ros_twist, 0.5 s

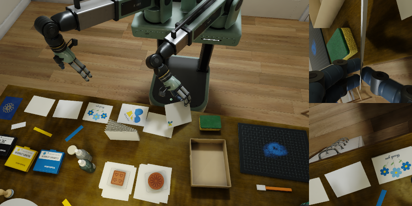R 529 -456 945, 0 0 -100, 26 97 0, 126, tips 0 -75 146, 12 74 147, -12 74 147. L 537 60 818, 37 66 -65, -33 -56 -76, 0, tips 0 8 143, 12 -5 145, -12 -6 146. Camera 1015 46 1642, -48 -14 -87, -19 98 -5

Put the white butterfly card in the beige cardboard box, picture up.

right_twist: {linear: {x: 0.000, y: 0.000, z: 0.000}, angular: {x: 0.00, y: 0.00, z: 0.00}}
right_gripper: {position: 0.126}
right_thumb: {thumb_x: 0.000, thumb_y: 0.000, thumb_z: 0.000}
right_index: {index_x: 0.000, index_y: 0.000, index_z: 0.000}
right_middle: {middle_x: 0.000, middle_y: 0.000, middle_z: 0.000}
left_twist: {linear: {x: 0.019, y: 0.023, z: 0.049}, angular: {x: -0.18, y: 0.44, z: -0.34}}
left_gripper: {position: 0.000}
left_thumb: {thumb_x: 0.000, thumb_y: 0.000, thumb_z: 0.000}
left_index: {index_x: 0.000, index_y: 0.002, index_z: 0.001}
left_middle: {middle_x: 0.000, middle_y: 0.004, middle_z: -0.002}
